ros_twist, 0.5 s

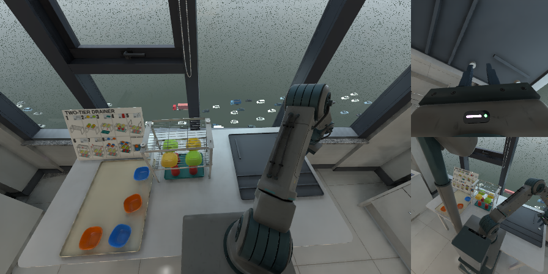R 468 -404 83, 0 0 -100, 81 58 0, 31. Base. Camera 2 144 790, 66 -4 -75, -6 -100 0

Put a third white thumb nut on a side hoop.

twist: {linear: {x: -0.016, y: -0.054, z: -0.034}, angular: {x: 0.01, y: 0.00, z: 0.11}}
gripper: {position: 0.031}
cmd_vel: {linear: {x: 0.000, y: 0.000}, angular: {z: 0.000}}
